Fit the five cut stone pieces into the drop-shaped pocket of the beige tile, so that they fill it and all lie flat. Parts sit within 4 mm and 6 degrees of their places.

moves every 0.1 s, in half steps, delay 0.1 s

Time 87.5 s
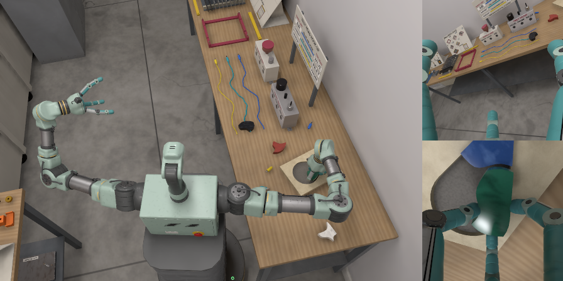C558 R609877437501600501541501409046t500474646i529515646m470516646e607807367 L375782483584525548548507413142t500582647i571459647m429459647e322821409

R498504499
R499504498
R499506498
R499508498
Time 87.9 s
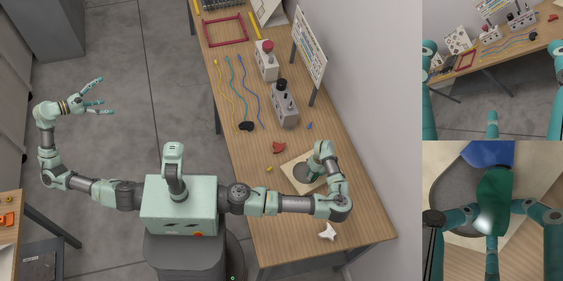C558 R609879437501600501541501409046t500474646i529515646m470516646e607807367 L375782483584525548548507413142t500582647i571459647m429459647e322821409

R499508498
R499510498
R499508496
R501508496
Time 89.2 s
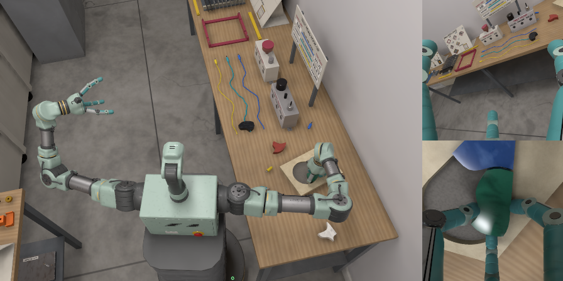C558 R610882436501600501542501409046t500474646i529515646m469516646e607807367 L375782483584525548548507413142t500582647i571459647m429459647e322821409

Rt500502499i498498499m502498499
Rt500499500i501500500m499500500
R499496498t500498500i502501500m498501500
Rt500497500i503502500m497502500
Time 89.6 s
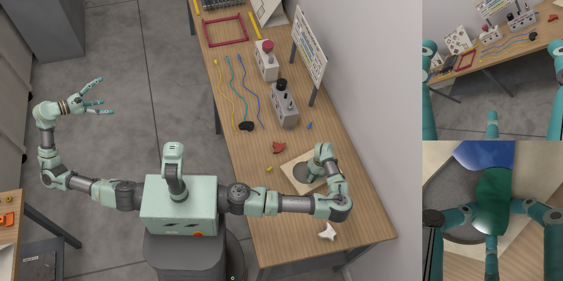C558 R610883436501600501542501409049t500472647i530516646m469516646e607807367 L375782483584525548548507413142t500582647i571459647m429459647e322821409

Rt500496500i504502500m496503500
Rt500485500i510506500m490507500
Rt500486500i507505500m493506500
Rm497503501
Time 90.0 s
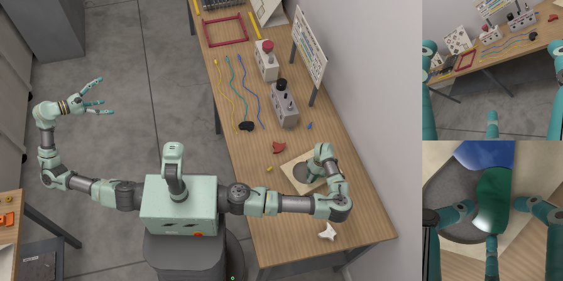C558 R610882436501600502542501409066t500462647i537519646m462521646e607807367 L375782483584525548548507413142t500582647i571459647m429459647e322821409

Rt500496500
R499494498
R499478498i500501501
R501460496500504500500
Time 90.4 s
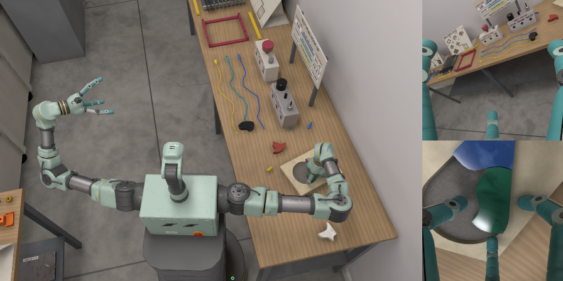C558 R610882436501600501542501409074t500455647i539522646m461522647e607807367 L375782483584525548548507413142t500582647i571459647m429459647e322821409

R502446477500516500500
R506446453500532500500e495498454
R509458421501554502500
R511474397501570502500
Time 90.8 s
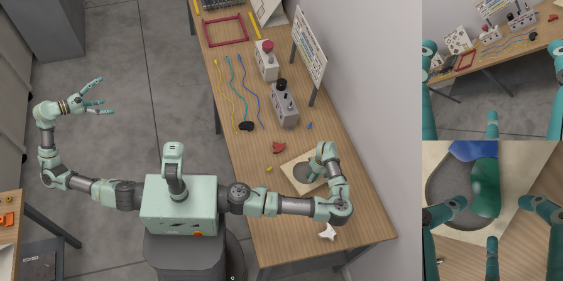C558 R611874432501600501532501405074t500455647i539523647m461522647e607806363 L375782483584525548548507413142t500582647i571459647m429459647e322821409

R514490380501584502500
R517498373499588502500
R516502371499590502500e457502391
R516504371499590502500e450508389
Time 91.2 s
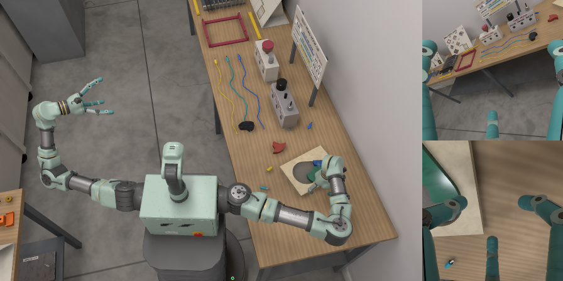C558 R614872409501600501477501403074t500455647i539523647m461522647e600805340 L375782482584525548548507413142t500582647i571459647m429459647e322821409

R514506372501590502500e446518395
R516504371500592500500e439516399
R515506369498592501500e438516405
R514508372498590501500e435516414
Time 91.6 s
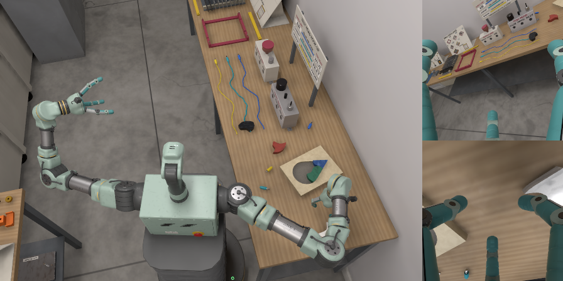C558 R616873387500600501429501429074t500455647i539523647m461522647e590808322 L375782483584525548548507413142t500582647i571459647m429459647e322821409

R514512380498584501500e435520423
R512522393500574500500
R509534427500550500500
R506542461500526500500
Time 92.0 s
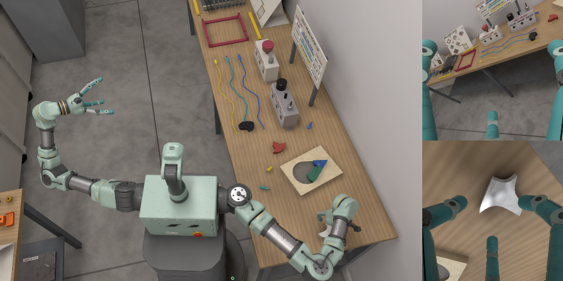C558 R618876370500600501406501465074t500455647i539523647m461522647e581811312 L375782483584525548548507413142t500582647i571459647m429459647e322821409

R503532487498508501500
hold
hold
R499498498500500500500
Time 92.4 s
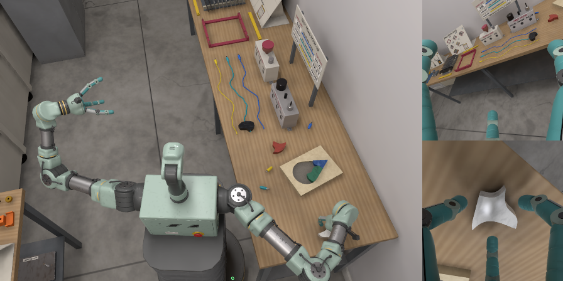C558 R619881367500600500404500471074t500455647i539523647m461522647e579814310 L375782483584525548548507413142t500582647i571459647m429459647e322821410

hold
R499498498
hold
R502500499
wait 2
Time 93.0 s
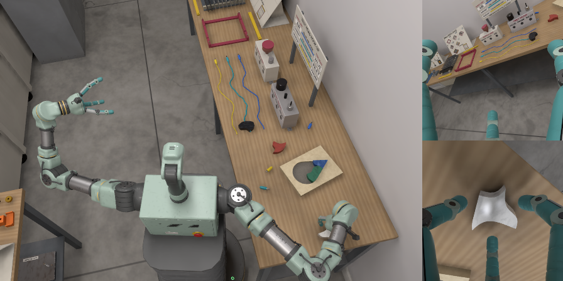C558 R619881367500600500404500471074t500455647i539523647m461522647e579814310 L375782483584525548548507413142t500582647i571459647m429459647e322821409

R501500498
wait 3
R499506498t500505500i495497500m505498500
R498514501
R498520501t500505500i495497500m505498500
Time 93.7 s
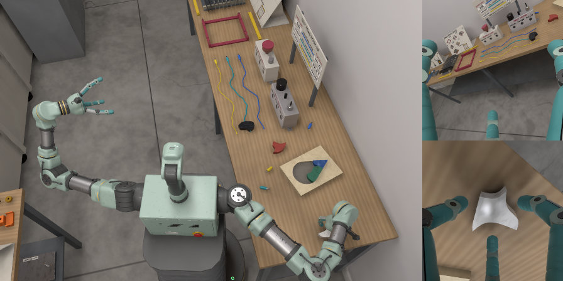C558 R619882367500600500404500471069t500458647i537521647m463521647e579814310 L375782483584525548548507413142t500582647i571459647m429459647e322821409

R498520501t500505500i495497500m505497500
R500514500t500505500i495497500m505497500
Rt500505500i495497500m505497500
Rt500505500i495497500m505497500
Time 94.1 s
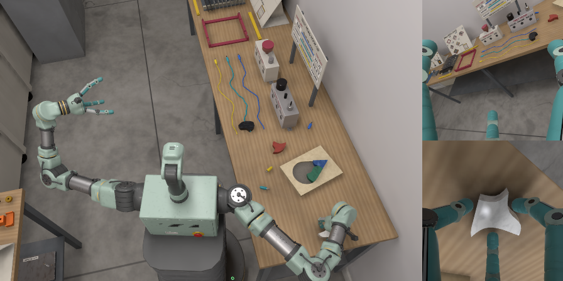C558 R619885368500600500404500471056t500464647i531518647m469518647e579816310 L375782483584525548548507413142t500582647i571459647m429459647e322821409

Rt500505500i495497500m505497500
Rt500505500i495497500m505497500
Rt500505500i498499500m505497500
Rt500500499m505497500
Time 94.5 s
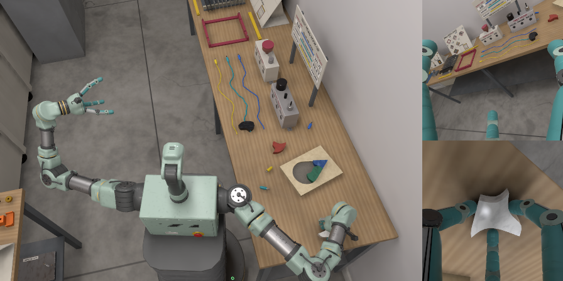C558 R619886368500600500404500471044t500469647i527516647m475514647e580816311 L375782483584525548548507413142t500582647i571459647m429459647e322821409

Rt500500499i500500499m505497499
Rm505497499
Rm505497500
Rt500500501
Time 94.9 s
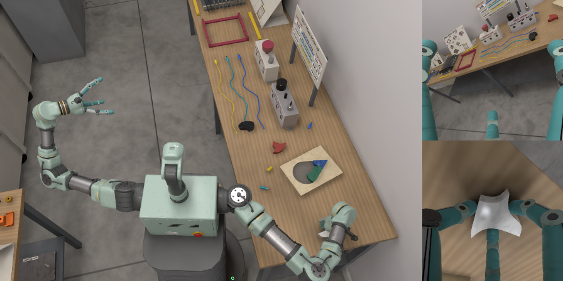C558 R619886368500600500404500471041t500468647i528516647m481511647e580816311 L375783483584525548548507413142t500582647i571459647m429459647e322821409

Rt500502500i496497499m502499499
Rt500506498i491495497m507496496
Rt500510496i487492495m511493493
Ri487493495m511493494
hold
Rm510494495
hold
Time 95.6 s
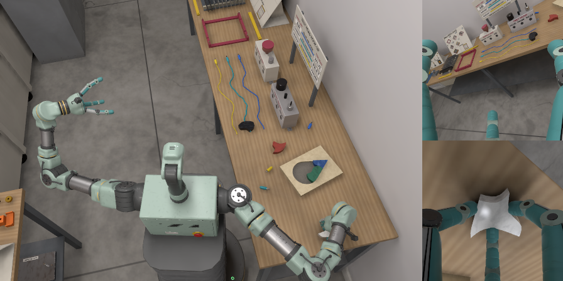C558 R619886368500600500404500471038t500470646i526515646m482510646e580816311 L375782483584525548548507413142t500582647i571459647m429459647e322821409

Rm510495495
R499494498
R499476498500498500500
R499454502500494500500e502478499
R495438520500486500500e510468507
R492434546500476500500e525466522
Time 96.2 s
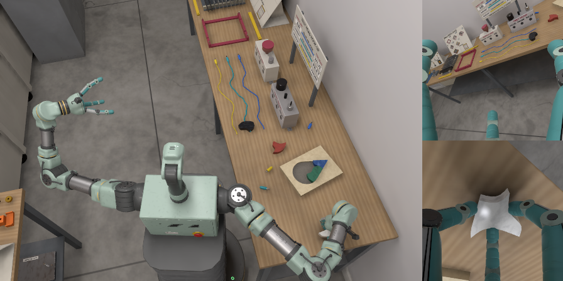C558 R618880369500600500405500468038t500470646i526516646m482510646e580813311 L375782483584525548548507413142t500582647i571459647m429459647e322821410

R488448582500466500500e547472549
R483468611500458500500e564480572
R481484634500450500500e574492594
R480492645500448500500e576496610
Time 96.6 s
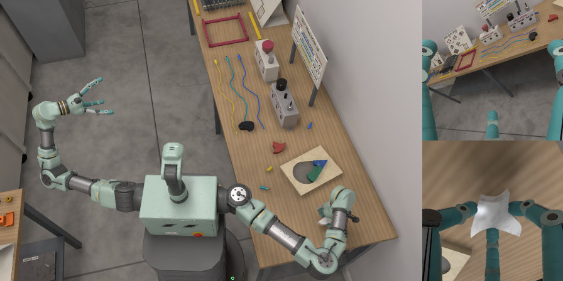C558 R616873382500600500413500451038t500470646i526516646m482510646e586809317 L375782482584525548548507413142t500582647i571459647m429459647e322821409

R478496651500446500500e574498623
R476496652500446500500e567498631
R475496650500444500500e561498637
R475496650500444500500e550498644
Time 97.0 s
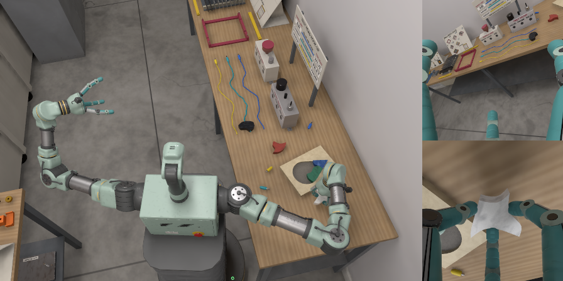C558 R613873409500600499433499426038t500470646i526516646m482510646e599809337 L375782483584525548548507413142t500582647i571459647m429459647e322821409

R476496652502444499500e539500647
R476496652502446499500e529502650
R476498646502448499500
R476502631500454500500
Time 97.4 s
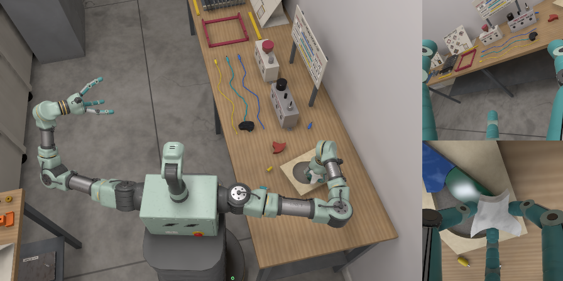C558 R608873438500600499465499406038t500470646i526516646m482510646e607809368 L375782483584525548548507413142t500582647i571459647m429459647e322821409

R483512594500466500500i488492495m510495496
R490522555500480500500
R498520521502490499500
hold
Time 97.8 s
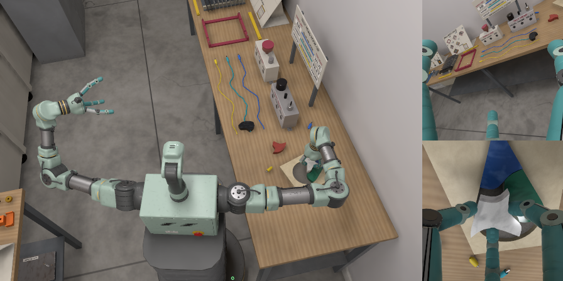C558 R606876451500600499480499402038t500470646i526515646m482510646e608809381 L375783483584525548548507413142t500582647i571459647m429459647e322821409

R499500498
hold
hold
hold
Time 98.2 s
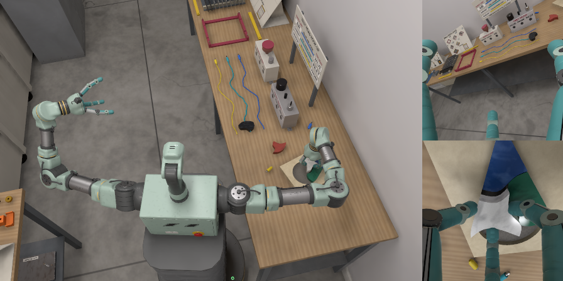C558 R606877452501600500481500402038t500470646i526515646m482510646e608809382 L375782483584525548548507413142t500582647i571459647m429459647e322821409

hold
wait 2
R498494499
hold
hold
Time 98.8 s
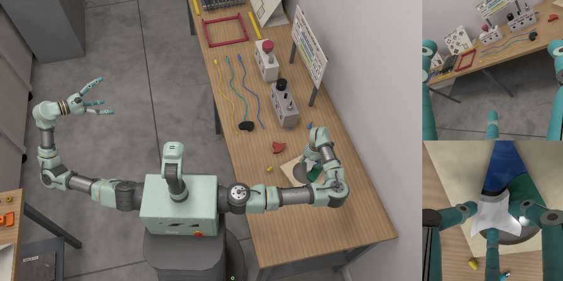C558 R606877452501600500481500402038t500470646i526515646m482510646e608809382 L375782483584525548548507413142t500582647i571459647m429459647e322821409

R499496498
hold
R499498496
R499502496
R499506496499500502500
R499506498
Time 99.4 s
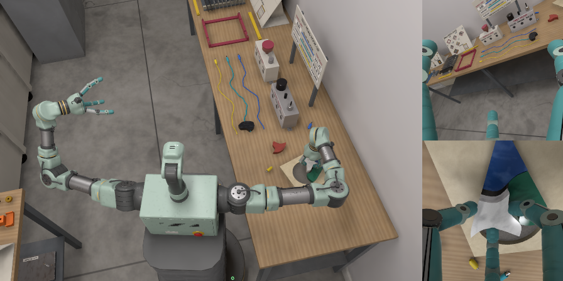C558 R606877452501600500481500402038t500470646i526515646m482510646e608809382 L375782483584525548548507413142t500582647i571459647m429459647e322821409

R500506500
R502506499
R501506498
R503506495
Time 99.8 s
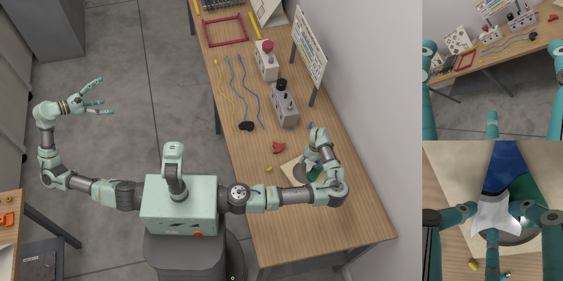C558 R606879452499600499481499402038t500470646i526515646m482510646e608810382 L375782483584525548548507413142t500582647i571459647m429459647e322821409

Ri487492495m511496496
R504500493
R503498495499498496500
R501500498494498493500
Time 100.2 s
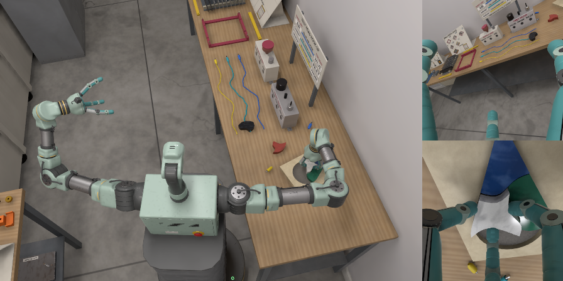C558 R607880451499600499481499402038t500470646i526515646m482511646e608810382 L375782483584525548548507413142t500582647i571459647m429459647e322821409

R498502501491500490500
R496502501489500491500
R496502501489500489500
R496502501489500489500
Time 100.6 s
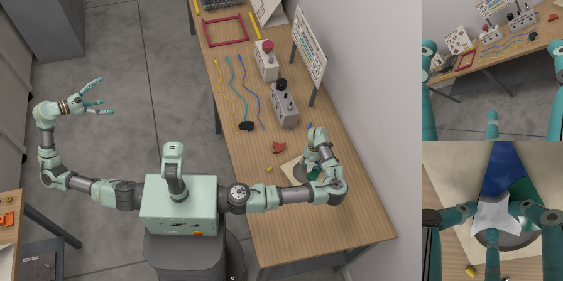C558 R607881451504600495481496402038t500470646i526515646m482511646e607810385 L375782483584525548548507413142t500582647i571459647m429459647e322821409

R496502501489502491500
R499500502
R501498502498502499500
hold
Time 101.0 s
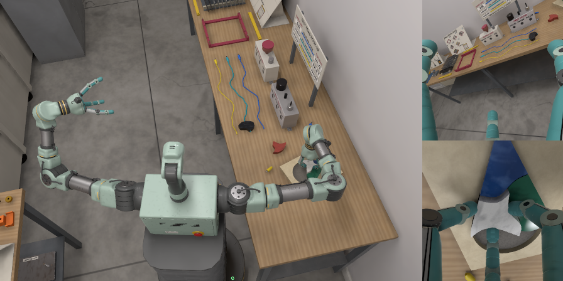C558 R607881452509599488480490402038t500470646i526515646m482511646e607810389 L375782483584525548548507413142t500582647i571459647m429459647e322821409

hold
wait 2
R499498498t500504499i494496498m505498498
Rt500499500i499500500m500499500
Rt500498500i501501500m499501500
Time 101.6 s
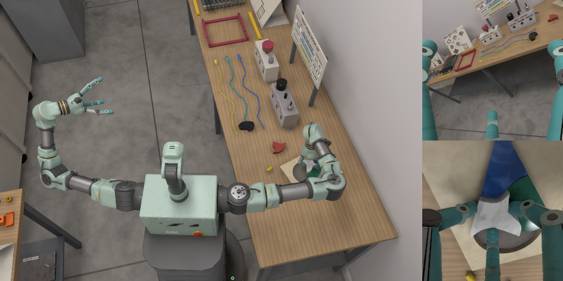C558 R607881452509599488480490403038t500470646i526516646m482511646e607811389 L375782483584525548548507413142t500582647i571459647m429459647e322821409

Rt500497500i502501500m498501500
Rt500497500i503502500m497502500
Rt500496500i505502500m492505500
Rt500499500m490506500
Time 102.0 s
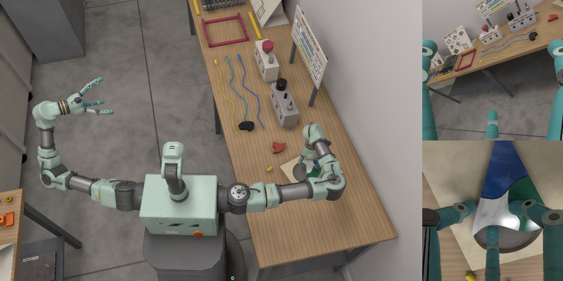C558 R607881452509599488480490402044t500467646i528517646m479512647e607811389 L375782483584525548548507413142t500582647i571459647m429459647e322821409

Rt500499500i502500500
hold
hold
hold
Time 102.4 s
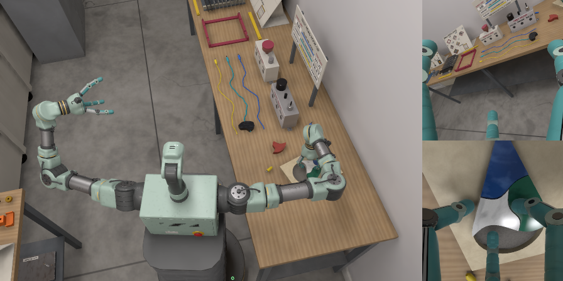C558 R607881452509599488480490402055t500465646i531518646m470518647e607811389 L375782483584525548548507413142t500582647i571459647m429459647e322821409

hold
R499478498t500491501i507504501m492504500
R494460502t500483501i515509501m485509500
R474450520502500501500t500479500i518510500m482510500
R447456542502500501500
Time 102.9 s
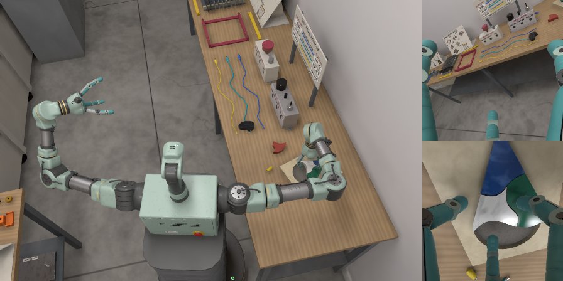C558 R606877453509599489480491402085t500449647i544525647m457525647e607810389 L375782483584525548548507413142t500582647i571459647m429459647e322821409

R419470566505502503500i507504499
R400484582t500498500
R388494591505502503500
R385498594505502505500m499501500
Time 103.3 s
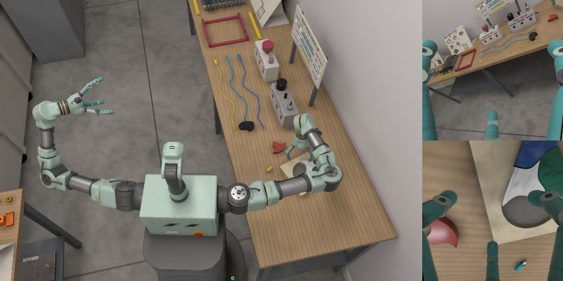C558 R593873464508599491479492402099t500442647i550529646m451528647e605810398 L375782483584525548548507413142t500582647i571459647m429459647e322821409

R383500595505502505500
R385500592505504505500
R383500593505502505500e441506610
R383500593507502504500
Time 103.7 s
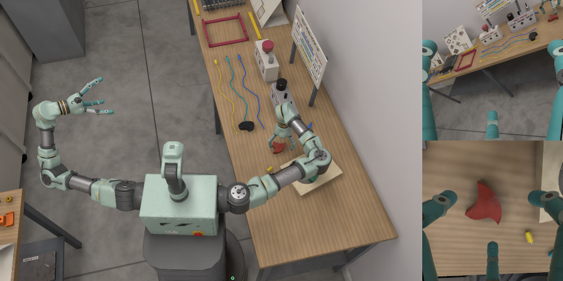C558 R573873481505600493478495403100t500442647i550529646m450529647e598811417 L375782483584525548548507413142t500582647i571459647m429459647e322821409

R383500595507502504500
R383500595507502504500
R385500592505502505500
R388502589505502505500
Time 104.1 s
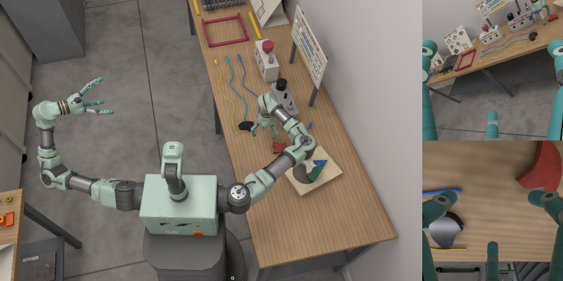C558 R550874500503600497477498403100t500442647i550529646m450529647e582813439 L375782483584525548548507413142t500582647i571459647m429459647e322821409

R396508583505502505500
R410516573505502505500
R441532548
R469540523
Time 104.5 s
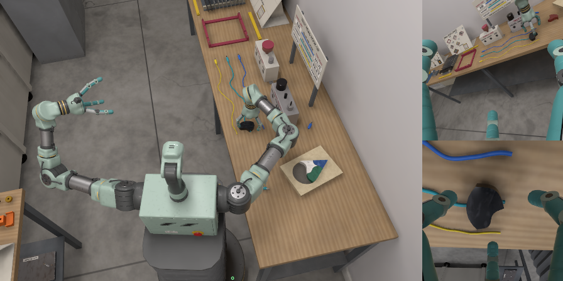C558 R533877513500600499476499403100t500442647i550529646m450529647e568815452 L374783483584525548548507413142t500582647i571459647m429459647e322821409

R493534504
hold
hold
hold
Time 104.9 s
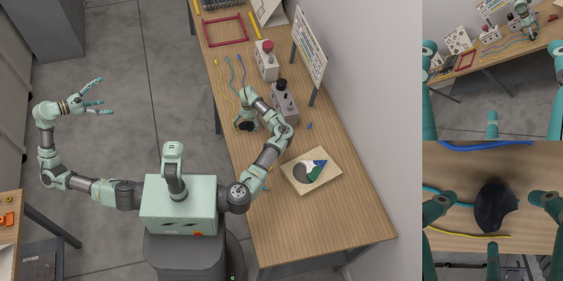C558 R532881514500600499475499403100t500442647i550529646m450529647e567818452 L375782483584525548548507413142t500582647i571459647m429459647e322821409

hold
R502506499t500505500i496498500m503498500
R502514499i495497500m504498500
R502522499m504498500
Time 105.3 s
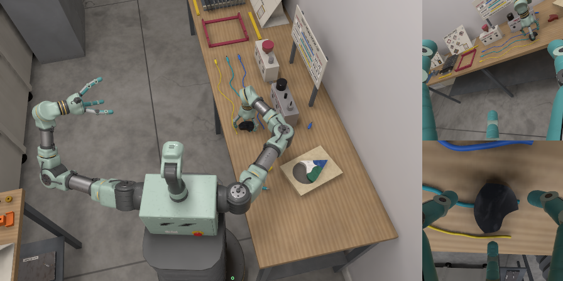C558 R532882514500600499476500403096t500444647i549528646m451528647e566818452 L374783483584525548548507413142t500582647i571459647m429459647e322821409

R501522498502500499500t500502500i495497500m504497500
R501514498i495498500m504497500
Rt500502500i495498500m504497500
Rt500503500i495497500m504498500
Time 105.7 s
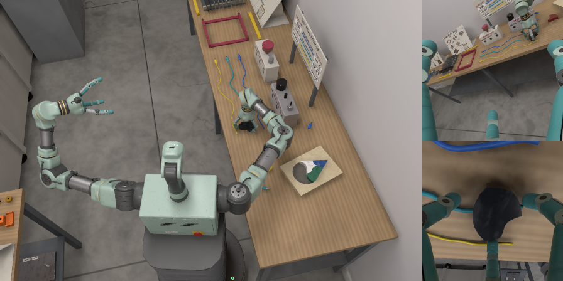C558 R532886514500600500476500403086t500447647i543525646m456525647e566820452 L374782483584525548548507413142t500582647i571459647m429459647e322821409

R501498498t500505500i496497500m504498500
Rt500505500i496497500m504498500
Rt500505500i500500501m504497500
Rt500505500i501500500m500500499
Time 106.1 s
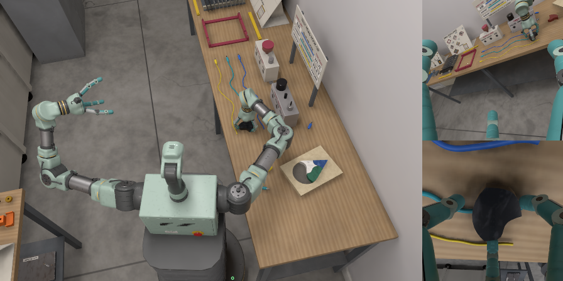C558 R532886514500600500475500403078t500452647i540523647m459524647e566821452 L374782483584525548548507413142t500582647i571459647m429459647e322821409

Rt500505500
Rt500505500m499501500
Rt500505500
Rt500505500
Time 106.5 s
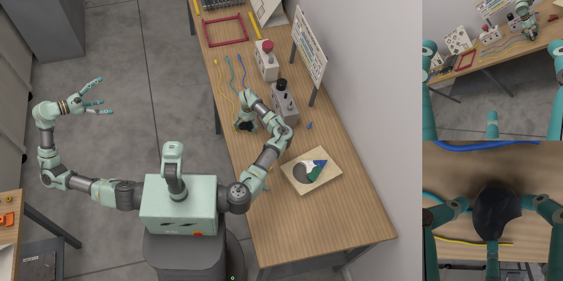C558 R532886514500600500476500403075t500459647i541523647m459524646e566821452 L374783483584525548548507413142t500582647i571459647m429459647e322821409

Rt500505500
Rt500505500
Rt500505500
Rt500501500i498499500m501499500
Rt500504498i493496499m507496499
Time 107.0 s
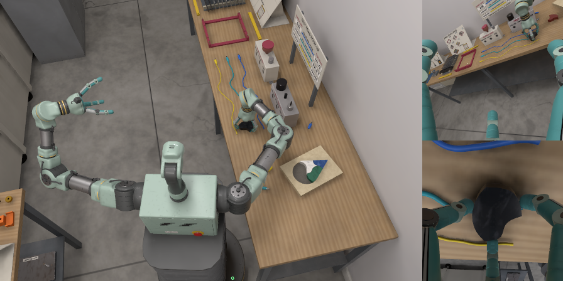C558 R532886514500600500476500403070t500465647i540523647m459523647e566821452 L374782483584525548548507413142t500582647i571459647m429459647e322821409

Rt500508497i488493498m512493498
Rt500510497i486492498m513492498
Rm512493498
hold
R503496497i488493498
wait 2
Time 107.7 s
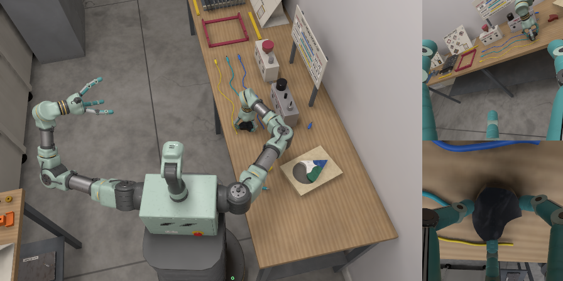C558 R532886514500600500476500403067t500466646i539522647m460522646e566821452 L374783483584525548548507413142t500582647i571459647m429459647e322821409

R503476497500498500500
R505456495500494500500
R514436484500488500500
R528434465500482500500i489492498
R552446440500474500500
